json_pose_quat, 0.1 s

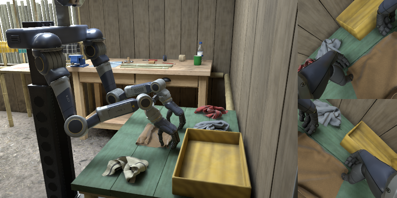R 568 -100 19, -8 4 -100, 99 14 -7, 30, tips 15 24 125, 21 69 126, 4 69 126, -12 70 122, -28 72 109. L 568 93 19, -7 -4 -100, -99 14 7, 30, tips 15 -24 124, 21 -69 125, 4 -69 125, -12 -70 122, -28 -72 109. Base. Camera 776 -1149 580, -26 92 -30, 97 26 -2
{"right": {"position": [0.568, -0.100, 0.019], "rotation": [0.044, -0.656, -0.754, 0.008], "gripper": 0.030, "thumb": [0.015, 0.024, 0.125], "index": [0.021, 0.069, 0.126], "middle": [0.004, 0.069, 0.126], "ring": [-0.012, 0.070, 0.122], "little": [-0.028, 0.072, 0.109]}, "left": {"position": [0.568, 0.093, 0.019], "rotation": [0.041, 0.655, -0.754, -0.008], "gripper": 0.030, "thumb": [0.015, -0.024, 0.124], "index": [0.021, -0.069, 0.125], "middle": [0.004, -0.069, 0.125], "ring": [-0.012, -0.070, 0.122], "little": [-0.028, -0.072, 0.109]}, "base": [0.000, 0.000, 0.000]}

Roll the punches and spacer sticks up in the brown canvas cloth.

{"right": {"position": [0.568, -0.100, 0.017], "rotation": [0.043, -0.655, -0.754, 0.008]}, "left": {"position": [0.569, 0.093, 0.016], "rotation": [0.041, 0.655, -0.755, -0.008]}}
